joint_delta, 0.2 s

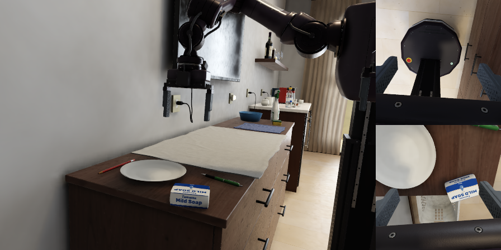R joints 4 122 -23 109 -58 23 105, 368 -510 999, 5 0 -100, -7 100 0, 110. L joints 134 7 -105 121 -59 32 -153, 305 -38 1054, 0 0 -100, 0 -100 0, 110. Torso joints 738. Camera 1005 -196 1083, -89 -43 -16, -44 90 5

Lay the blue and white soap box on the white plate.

R462446519506548433483500
